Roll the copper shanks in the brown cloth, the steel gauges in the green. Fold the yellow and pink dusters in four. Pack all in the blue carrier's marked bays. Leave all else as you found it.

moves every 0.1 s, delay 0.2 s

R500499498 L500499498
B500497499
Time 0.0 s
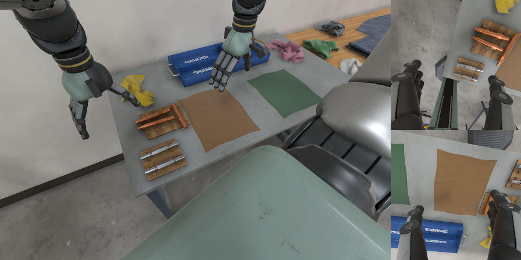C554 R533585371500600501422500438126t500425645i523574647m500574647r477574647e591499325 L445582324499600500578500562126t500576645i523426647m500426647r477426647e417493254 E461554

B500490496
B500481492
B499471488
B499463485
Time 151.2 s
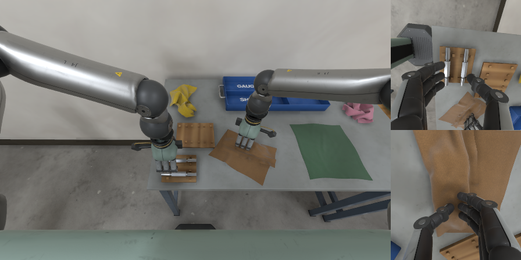C555 R556657347500600493455494411006t500488644i523512647m500511647r477511647e606552310 L478636317500600508500492600043t500531645i523470647m500470647r477470647e413535317 E500554

R502500502t500497501
R501500501500501500500
R501501501
Rt500496502
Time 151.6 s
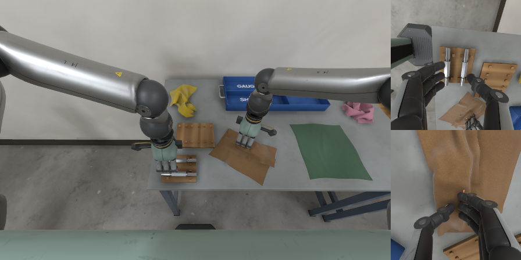C555 R557657348500600493454494412005t500489644i523512647m500511647r477511647e606552311 L478636317500600508500492600043t500531645i523470647m500470647r477470647e413535317 E500554

Rt500495502
R500501499
Rt500495502
Rt500494502r500500499
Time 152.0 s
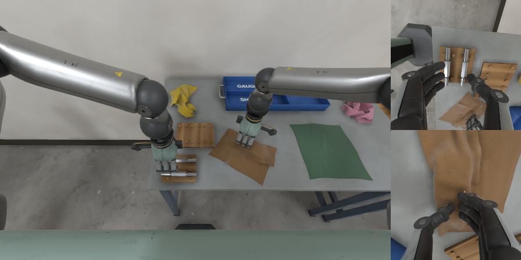C555 R557657349500600493453494412005t500489644i523512647m500511647r477511647e606552311 L478636317500600508500492600043t500531645i523470647m500470647r477470647e413535317 E500554

hold
hold
hold
Rt500494503r500500501
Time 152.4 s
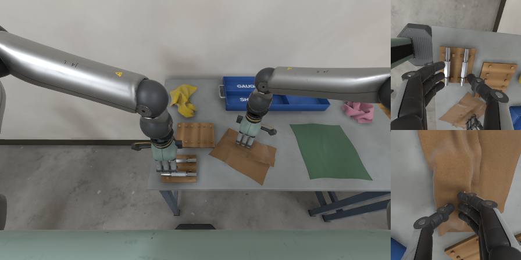C555 R557657349500600493453494412006t500488644i523512647m500511647r477511646e606552311 L478636317500600508500492600043t500531645i523470647m500470647r477470647e413535317 E500554

hold
R500499498500501500500e498497502
R499495497
R498493496500501500500
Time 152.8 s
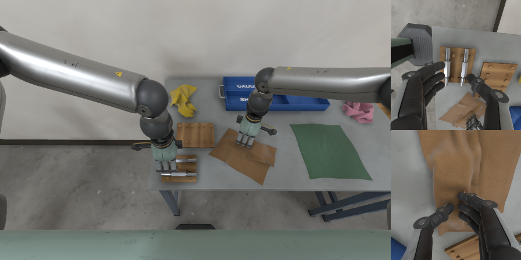C555 R557657349500600493453494412006t500487645i523512647m500511647r477511647e606552311 L478636317500600508500492600043t500531645i523470647m500470647r477470647e413535317 E500554

R497492495t500500499
R497493494500501500500t500503498
R496496492t500504498
R495498490
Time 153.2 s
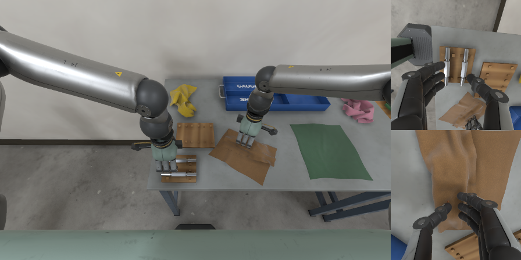C555 R556655348500600493452494413011t500483647i523512647m500511647r477511647e606549310 L478636317500600508500492600043t500531645i523470647m500470647r477470647e412535316 E500554

R494499489
R494500489
R494500489
R495499489
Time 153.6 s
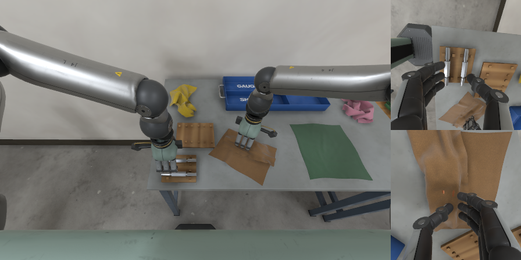C555 R554654344500600493451494413008t500486645i523512647m500511647r477511647e607549310 L478636317500600508500492600043t500531645i523470647m500470647r477470647e413535317 E500554

R496499491
R497502494
R498506497
R499508498
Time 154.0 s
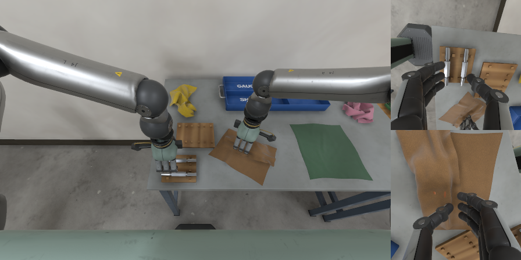C555 R552654340500600493451494413007t500486645i523512647m500511647r477511647e607550309 L478636317500600508500492600043t500531645i523470647m500470647r477470647e413535317 E500554

R499509498
R499507498
hold
hold
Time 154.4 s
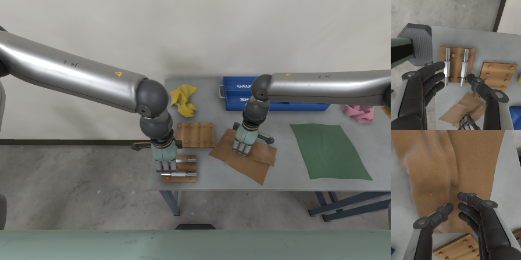C555 R552657339500600493451494413007t500486645i523512647m500511647r477511647e607552310 L478636317500600508500492600043t500531645i523470647m500470647r477470647e413535317 E500554

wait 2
R500500499
hold
R500500499
hold
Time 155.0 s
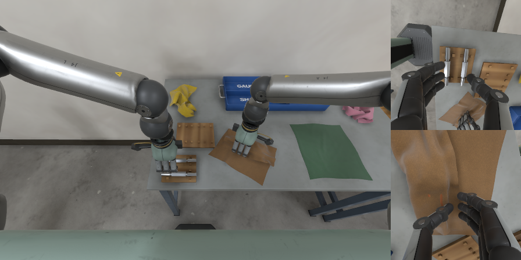C555 R552658339500600493451494413007t500486645i523512647m500511647r477511647e607552310 L478636317500600508500492600043t500531645i523470647m500470647r477470647e413535317 E500554

R500500499500499500500
hold
hold
R499499499
hold
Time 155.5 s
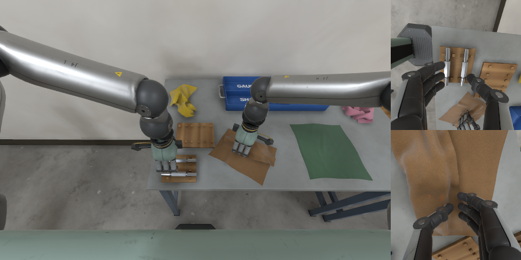C555 R552659339500600493452494413007t500486645i523512647m500511647r477511647e607552310 L478636317500600508500492600043t500531645i523470647m500470647r477470647e413535317 E500554

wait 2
R500499500
R501498502501501500500
R502497503
R503497504500501500500
R503498505500502499500
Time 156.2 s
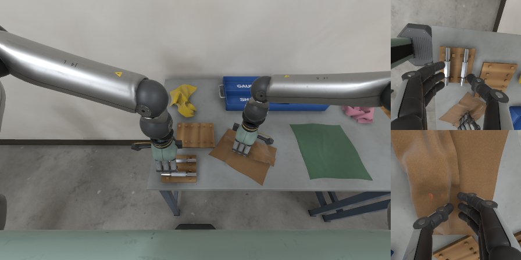C555 R552658340500600494451494413007t500487645i523512647m500511647r477511647e607552310 L478636317500600508500492600043t500531645i523470647m500470647r477470647e413535317 E500554

R503499505
R503499504500501500500
R503499504500501500500
R503499505500502500500
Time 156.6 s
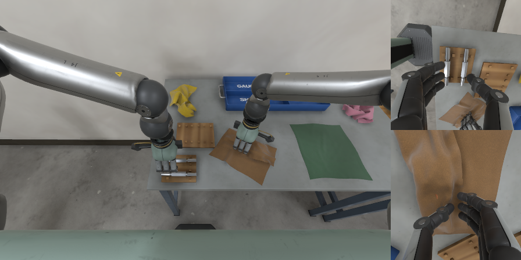C555 R554658343500600494449495414006t500488644i523512647m500511647r477511647e606552310 L478636317500600508500492600043t500531645i523470647m500470647r477470647e413535317 E500554

R503499506t500498501
R503500506500501500500t500497501
R503500506500501500500
R503500506500502500500t500495502
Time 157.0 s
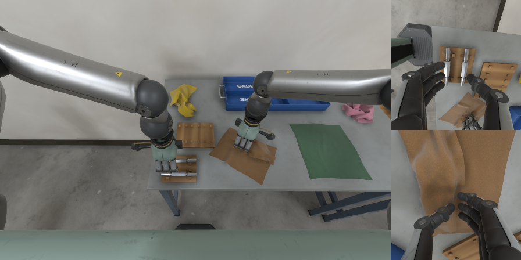C555 R555657345500600493448494415004t500489644i523512647m500511647r477511647e606552310 L478636317500600508500492600043t500531645i523470647m500470647r477470647e413535317 E500554

R503500505
R503501505
R503501505501501500500t500494503
R502501504
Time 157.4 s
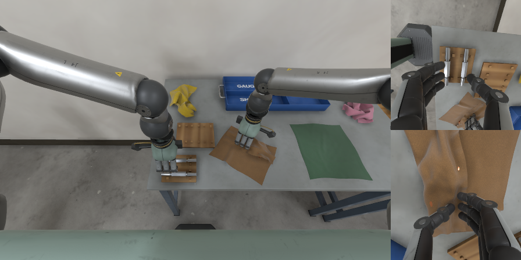C555 R557657348500600493446494416004t500489644i523512647m500511647r477511647e606552310 L478636317500600508500492600043t500531645i523470647m500470647r477470647e413535317 E500554

R502501503500501499500t500494503
R501501502t500495502
R500499502500501500500t500500499
R501499501
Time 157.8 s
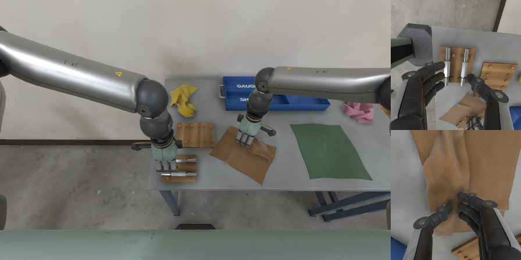C555 R558658350501600493445495417008t500485646i523512647m500511647r477511647e605552311 L478636317500600508500492600043t500531645i523470647m500470647r477470647e412535317 E500554

Rt500501499
hold
hold
hold
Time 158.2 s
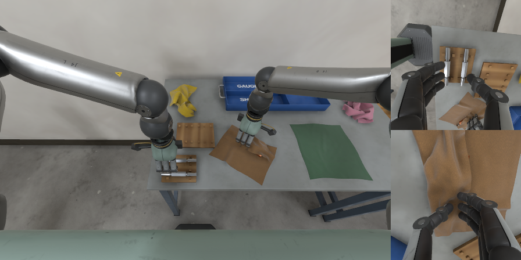C555 R558658351500600494444495417008t500486645i523512647m500511647r477511647e605552311 L478636317500600508500492600043t500531645i523470647m500470647r477470647e413535317 E500554

hold
hold
R499494499i500501500m500501500r500501500
R499488498t500499500m500502500r500502500
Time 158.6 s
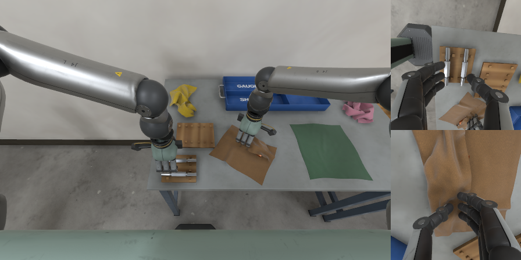C555 R558658351500600494444495417007t500486645i523512647m500511647r477511647e605552311 L478636317500600508500492600043t500531645i523470647m500470647r477470647e413535317 E500554

R498489497
R498494496i500501500
R498497493t500499500i500502500m500501500r500501500e500497501
R498498490501500500500t500499500m500501500r500501500e503497499
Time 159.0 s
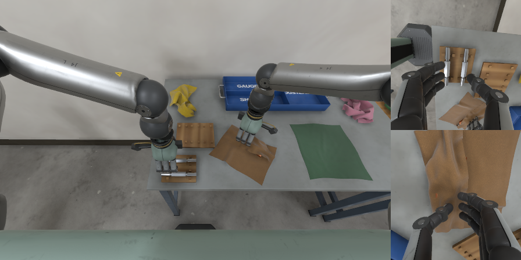C555 R558654350500600494444495417010t500486645i523512647m500513647r477513647e606550310 L478636317500600508500492600043t500531645i523470647m500470647r477470647e413535317 E500554

R498499487502501500500t500498500i500502500m500502500r500502500e505499496
R498500485502501500500m500501500
R498500484502500500500t500498500i500502500m500502500r500502500
R498500483502500500500i500501500m500501500
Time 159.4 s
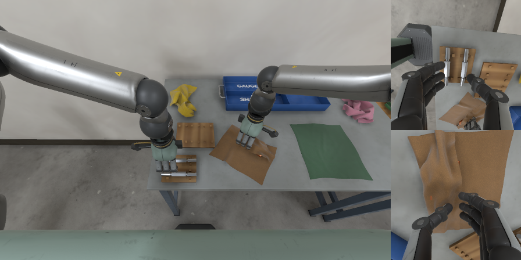C555 R557654346500600495443496418012t500484645i523514647m500514647r477514647e608549309 L478636317500600508500492600043t500531645i523470647m500470647r477470647e413535316 E500554

R498500483502501500500t500498500i500502500m500502500r500502500
R498501483i500501500m500501500r500501500
R498501485501500500500t500498500i500502500m500502500r500502500
R497501486501500500500t500499500i500501500m500501500r500501500
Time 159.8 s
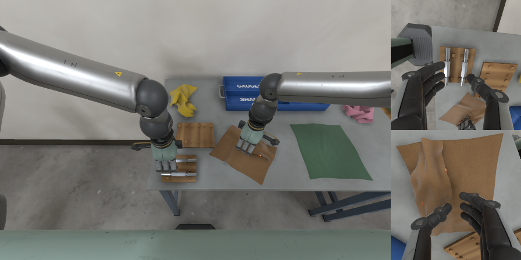C555 R556654339500600498443499418016t500483645i523516647m500516647r477516647e612550307 L478636317500600508500492600043t500531645i523470647m500470647r477470647e412535317 E500554

R497502489t500498500i500502500m500502500r500502500
R497504491t500499500
R496508492
R496511493
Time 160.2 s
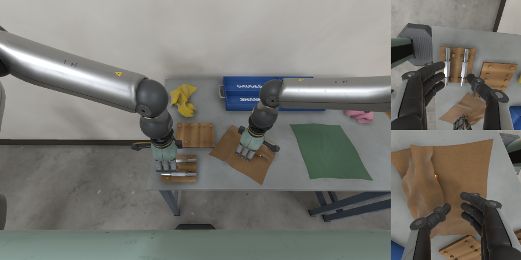C555 R555655334500600500443500418019t500481645i523518647m500517647r477518647e613551305 L478636317500600508500492600043t500531645i523470647m500470647r477470647e412535317 E500554

R496511495
R497509496
hold
R499501499
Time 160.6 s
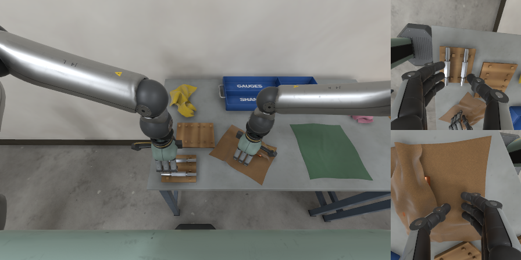C555 R554660332500600499442500418020t500481645i523518647m500518647r477518647e612554306 L478636317500600508500492600043t500531645i523470647m500470647r477470647e412535317 E500554

hold
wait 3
R500501499
hold
R500501498
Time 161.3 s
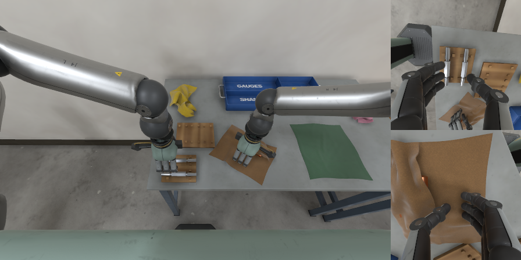C555 R553661332500600499442500418020t500481645i523518647m500518647r477518647e612555306 L478636317500600508500492600043t500531645i523470647m500470647r477470647e413535317 E500554

R499502498
hold
R500501499
R500501499
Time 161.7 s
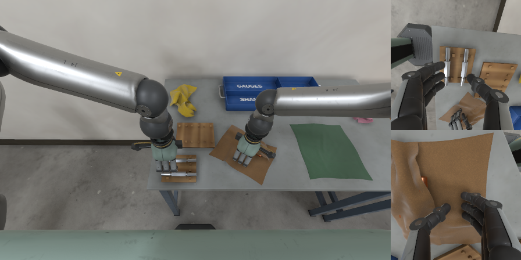C555 R553662332500600500442500418020t500481645i523518647m500518647r477518647e612555306 L478636317500600508500492600043t500531645i523470647m500470647r477470647e413535317 E500554

Rt500499500
hold
hold
hold
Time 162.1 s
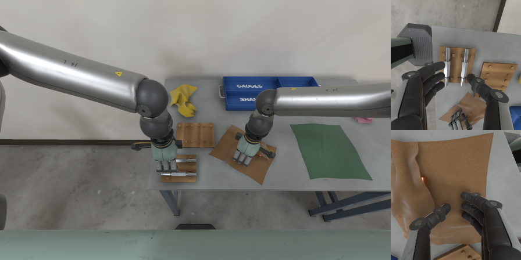C555 R553662332500600500443500418020t500481645i523518647m500518647r477518647e612555306 L478636317500600508500492600043t500531645i523470647m500470647r477470647e413535317 E500554

Rt500497500i500502500m500502500r500502500
R500502500r500503500
R501501501t500495501i500504500m500504500r500504500
R501501501t500494501i500505500m500505500r500505500
R501501501t500493501i500505500m500506500r500505500
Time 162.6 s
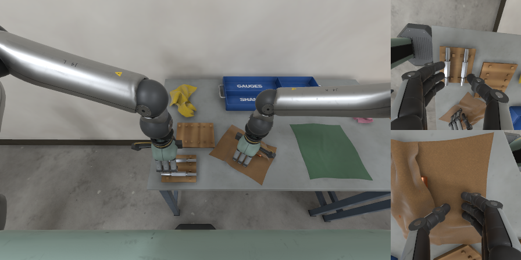C555 R554662332500600499443500418021t500480644i523519647m500519646r477519646e612555306 L478636317500600508500492600043t500531645i523470647m500470647r477470647e413535317 E500554

R501501501t500492500i500505499m500506500r500506500
R502501501t500492500i500503500m500505500r500505500
R502501501t500491500i500503500m500505500r500506500
R501501501t500490500i500503500m500505500r500507500
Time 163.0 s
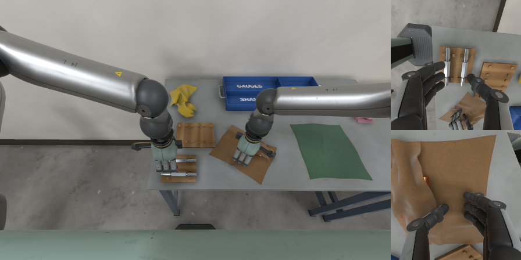C555 R554662333500600500443500418030t500476644i523524646m500524646r477523646e612555306 L478636317500600508500492600043t500531645i523470647m500470647r477470647e413535317 E500554

R501501501t500491501m500506501r500507501
R501501501t500491501i500505501m500507501r500508501
R502501501t500491501i500505501m500507501r500507501
R501502501t500491500i500505500m500508500r500509500
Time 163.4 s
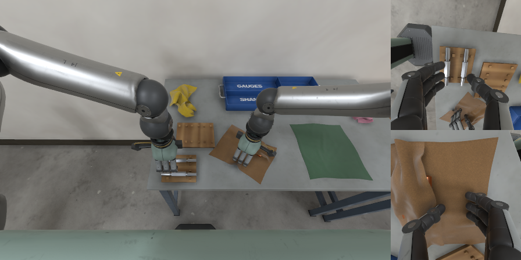C555 R555662333500600499443499418040t500470644i523527646m500527646r477528646e612555306 L478636317500600508500492600043t500531645i523470647m500470647r477470647e413535317 E500554

R501502501t500493500i500504500m500507500
R501501501501500500500t500491500i500506500m500508500r500508500
R502501501t500491501i500506501m500507501
Ri500506501r500504501
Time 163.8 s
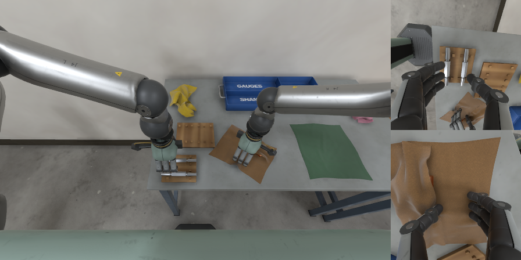C555 R555662334500600499443499418050t500465644i523531646m500533646r477534646e612555306 L478636317500600508500492600043t500531645i523470647m500470647r477470647e413535317 E500554

Rt500496501i500502501r500503501
Rt500507499i500496499m500496499r500497500
Rt500517497i500492499m500491499r500491499
Rt500524494i500487497m500487498r500487498
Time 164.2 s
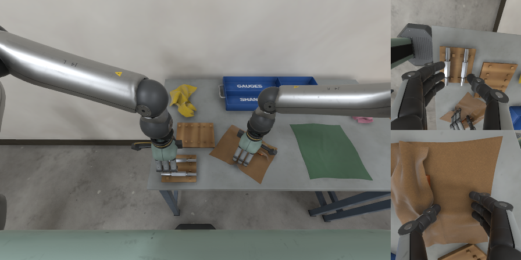C555 R556662335500600500442500418060t500460645i523534647m500538647r477540646e613555306 L478636317500600508500492600043t500531645i523470647m500470647r477470647e413535317 E500554

Ri500490498m500489499r500488499
R500501499t500510498i500493499
Rt500501502i500496501m500496501r500495501
Rt500497503
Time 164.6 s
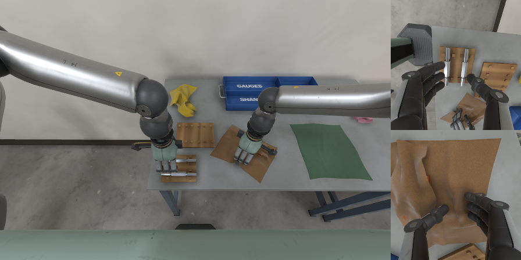C555 R556662335500600500442500418029t500480641i523523644m500527645r477529645e613555306 L478636317500600508500492600043t500531645i523470647m500470647r477470647e413535317 E500554

Rt500497503i500499501r500499501
Ri500499501m500498501r500499501
Rt500492502i500506501m500502501r500501501
Rt500489502i500510501m500507501r500505501
Rt500484501i500515501m500512501r500510501
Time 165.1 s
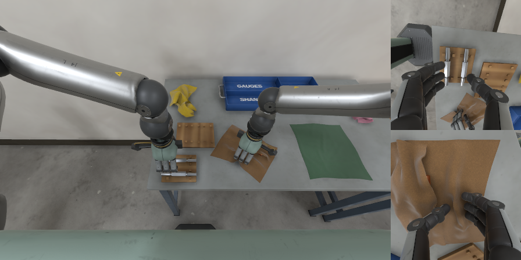C555 R556662335500600500442500418026t500480643i523519646m500523646r477525646e613555306 L478636317500600508500492600043t500531645i523470647m500470647r477470647e413535317 E500554

Rt500483501i500515501m500514501r500512501
R500502499t500484500i500513500m500512500r500511500
Rt500488500i500510500m500509500r500509500
hold
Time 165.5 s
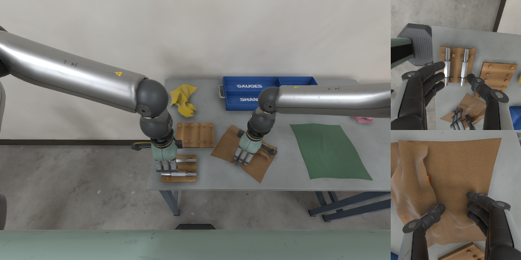C555 R556662335500600500442500418046t500467645i523531647m500532647r477531646e613555306 L478636317500600508500492600043t500531645i523470647m500470647r477470647e413535317 E500554

hold
Ri500503500r500503501
R500499499t500494500i500501500m500502500r500502501
R500500499502500498500t500495501m500501501r500501501
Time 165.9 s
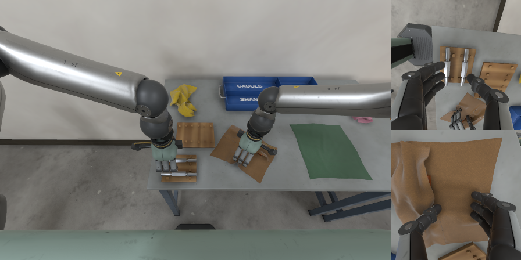C555 R556662335500600500442500418058t500462644i523538646m500537646r477537646e613555306 L478636317500600508500492600043t500531645i523470647m500470647r477470647e413535317 E500554

R500500500504500497500t500497501i500497501m500498501
R500500499505500496500t500498501i500495501m500496501r500498501
R500500500505500496500t500500501i500495500m500495500
R501501501t500501500m500495499r500497500
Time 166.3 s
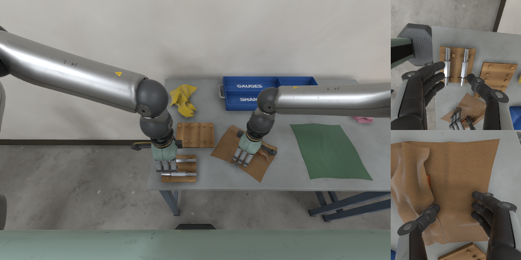C555 R556661335501600502443503418062t500459645i523539646m500539647r477538647e613555306 L478636317500600508500492600043t500531645i523470647m500470647r477470647e413535317 E500554

Rt500504499m500496499r500497500
R502502501t500505499m500498500r500496500
R502501501t500501499i500503500m500503500r500500501
R502501501
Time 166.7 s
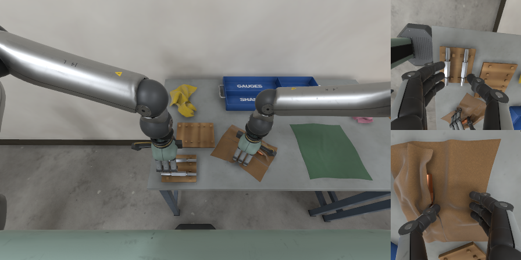C555 R556661335504600506443507418056t500460645i523534647m500534646r477537647e612555307 L478636317500600508500492600043t500531645i523470647m500470647r477470647e413535317 E500554

R502501501t500498500i500504500m500504500r500502500
R502501501t500497500i500504500m500504500r500503500
R502501502i500502500
R503501502t500493500i500504500m500504500r500505500
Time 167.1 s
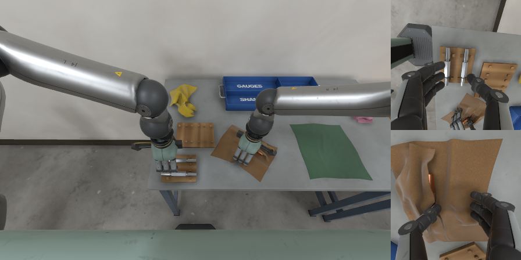C555 R556661336504600506443507418056t500462644i523537646m500536646r477537647e612554306 L478636317500600508500492600043t500531645i523470647m500470647r477470647e413535317 E500554

R503501502t500495501i500502500m500502500r500502501
R502501502t500491501i500505500m500504500r500505501
R502501502t500490500i500505500m500505500r500505500
Rt500490500i500503500m500504500r500505500
